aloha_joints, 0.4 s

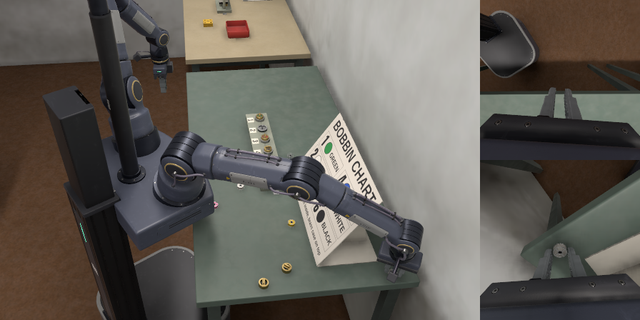R joints 57 66 3 33 1 63 -88, 459 -684 21, 22 13 -97, -49 87 0, 27. L joints 43 12 10 121 -30 40 -46, 311 398 163, 0 0 -100, 58 82 0, 15. Torso joints 580. Base. Camera -406 -1085 1155, 45 61 -65, 80 -59 0
[0.753, 0.209, 0.183, 2.110, -0.527, 0.693, -0.810, 0.14, 0.988, 1.158, 0.050, 0.569, 0.025, 1.106, -1.538, 0.24, 0.580, 0.000, 0.000, 0.000]

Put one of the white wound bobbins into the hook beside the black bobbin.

[0.753, 0.210, 0.183, 2.110, -0.527, 0.692, -0.810, 0.14, 0.985, 1.142, 0.049, 0.582, 0.025, 1.109, -1.530, 0.01, 0.580, 0.000, 0.000, 0.000]
